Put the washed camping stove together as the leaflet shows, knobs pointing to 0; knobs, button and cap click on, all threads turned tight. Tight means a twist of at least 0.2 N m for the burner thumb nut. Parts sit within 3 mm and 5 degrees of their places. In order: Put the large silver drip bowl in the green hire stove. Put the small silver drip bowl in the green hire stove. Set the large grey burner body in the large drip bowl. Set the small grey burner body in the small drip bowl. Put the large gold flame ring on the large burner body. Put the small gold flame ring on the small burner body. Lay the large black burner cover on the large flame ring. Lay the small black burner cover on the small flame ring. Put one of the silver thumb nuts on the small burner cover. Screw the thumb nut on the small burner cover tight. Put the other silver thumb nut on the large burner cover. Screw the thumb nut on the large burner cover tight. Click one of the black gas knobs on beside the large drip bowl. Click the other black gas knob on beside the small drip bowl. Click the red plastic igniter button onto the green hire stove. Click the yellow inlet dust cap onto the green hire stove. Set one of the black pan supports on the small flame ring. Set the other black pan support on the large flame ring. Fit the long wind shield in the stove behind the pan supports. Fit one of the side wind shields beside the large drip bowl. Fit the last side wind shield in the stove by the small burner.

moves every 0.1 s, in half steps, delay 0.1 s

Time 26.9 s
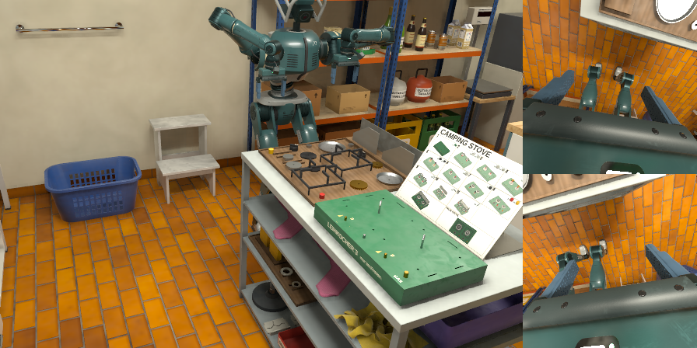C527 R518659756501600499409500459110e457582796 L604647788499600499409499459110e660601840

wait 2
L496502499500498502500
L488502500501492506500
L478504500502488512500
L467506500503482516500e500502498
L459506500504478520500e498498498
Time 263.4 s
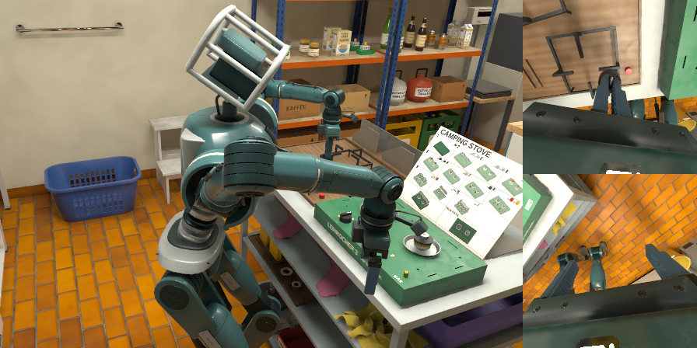C527 R564659447501600500487500401110e498582416 L570673626501600500503500400007e509627666

L528500391500490500500e607544473
L528500391498490500500e610540458
L528500391500488500500
L526502391498488500500
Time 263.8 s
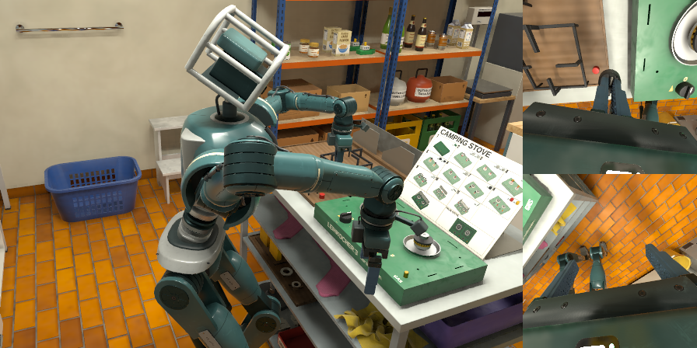C527 R564659447501600500487500401110e498582416 L575673603501600500511499401007e531636659

L527500389500488500500
L525500389500490500500e594504427
L527500389500490500500e586480426
L528498391498490498500e575476424
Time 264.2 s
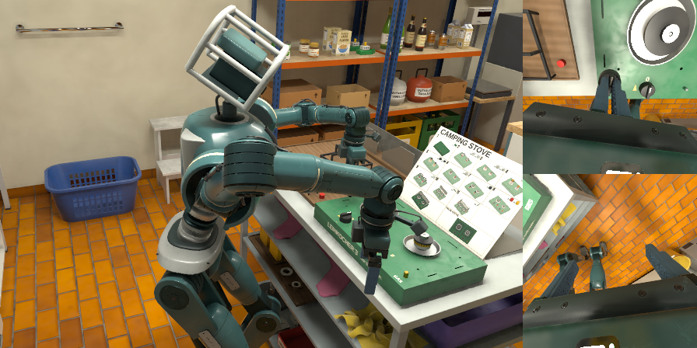C527 R564659447501600500487500401110e498582416 L581673580500600500519500402007e551638643

L526500391498490500500e570476417
L528500391498488500500e563482413
L528500391500488500500e557486405
L528500391500490498500
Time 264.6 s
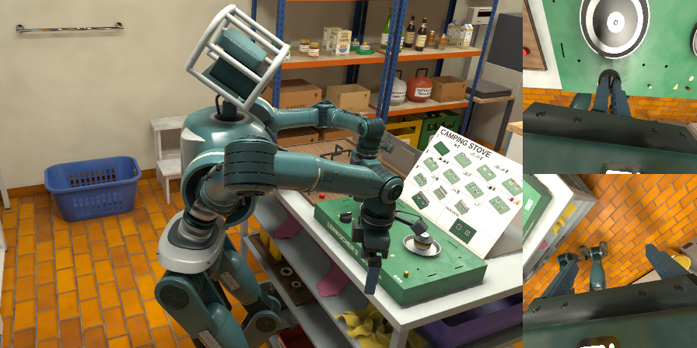C527 R564659447501600500487500401110e498582416 L586673557500600500527500404007e565634624

L528500391500490498500
L528498391498490500500
L528500391498490500500
L528500391500490498500
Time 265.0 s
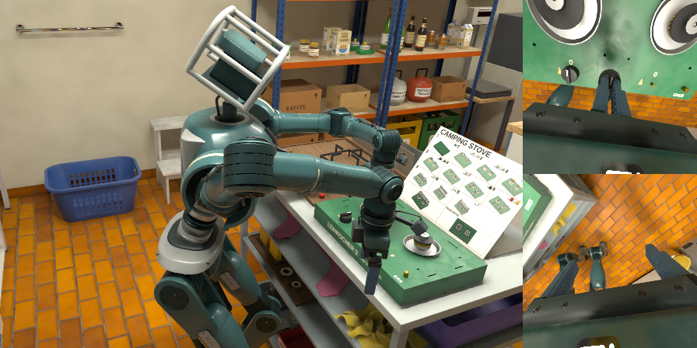C527 R564659447501600500487500401110e498583416 L592673534499600500534500406007e572633602

L525508399500490498500
L522522414498490498500
L516538438
L510548468
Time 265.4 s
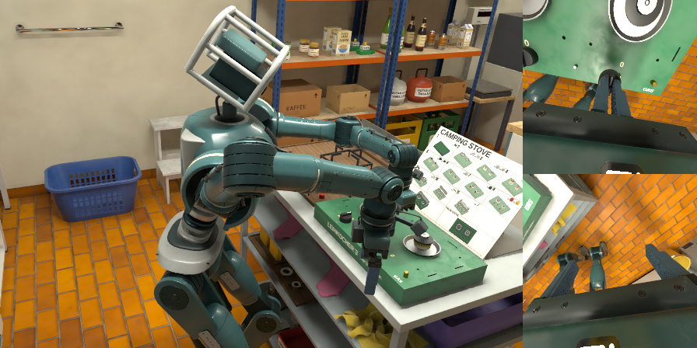C527 R564659447501600500487500401110e498583416 L596676514500600500541500409007e573634583

L504542489500500500500e498512490
Le498504502
hold
L500500502
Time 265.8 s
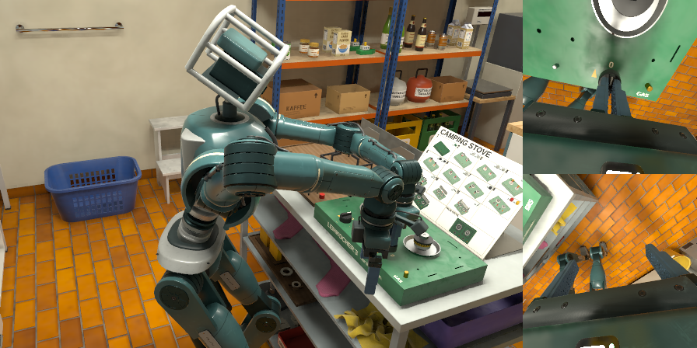C527 R564659447501600500487500401110e498582416 L597682511500600500541500409007e573635582

hold
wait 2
L498500502
hold
hold
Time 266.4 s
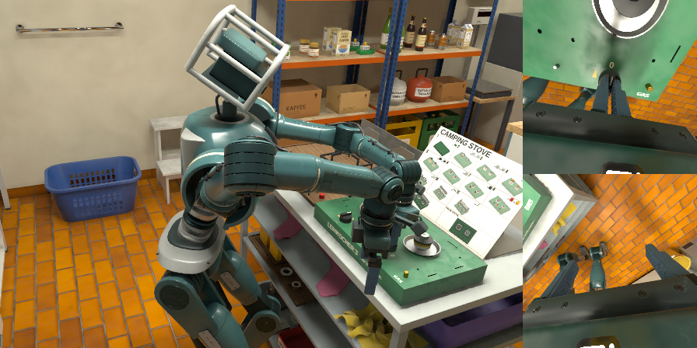C527 R564659447501600500487500401110e498582416 L597682512500600500541500409007e573635583

hold
L495506497
L493510495
L491514496
L491512496
